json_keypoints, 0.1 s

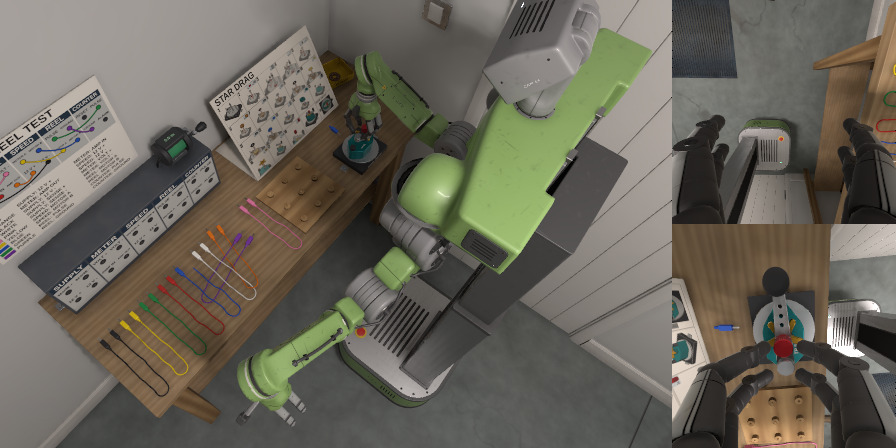R 465 -201 128, 0 0 -100, -100 6 0, 28, tips 18 -22 147, 18 22 147, -18 21 147, -18 -21 146. L 151 567 152, 1 -1 -100, 100 0 1, 126, tips 18 74 147, 18 -74 147, -18 -74 147, -18 74 147. Base. Camera -26 639 1309, 26 -39 -88, -79 -62 4
{"right": {"points": [464.9, -201.1, 247.8, 488.7, -202.0, 127.8, 440.8, -199.2, 127.9], "thumb": [18.2, -21.9, 146.8], "index": [18.4, 22.1, 146.5], "middle": [-18.4, 20.7, 146.6], "ring": [-18.4, -20.8, 146.1]}, "left": {"points": [149.6, 567.5, 271.8, 223.6, 566.9, 152.4, 77.5, 566.7, 151.3], "thumb": [18.4, 74.0, 146.6], "index": [18.4, -74.1, 146.5], "middle": [-18.4, -74.1, 146.5], "ring": [-18.4, 74.1, 146.5]}, "base": [0.0, 0.0, 0.000]}

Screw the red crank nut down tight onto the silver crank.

{"right": {"points": [456.0, -203.6, 247.4, 477.7, -191.9, 127.5, 435.1, -213.7, 127.2], "thumb": [18.2, -21.8, 146.8], "index": [18.4, 21.5, 146.6], "middle": [-18.4, 21.5, 146.9], "ring": [-18.4, -21.2, 146.1]}, "left": {"points": [149.6, 567.4, 271.9, 223.6, 566.8, 152.5, 77.5, 566.5, 151.3]}, "base": [0.1, 0.0, 0.000]}
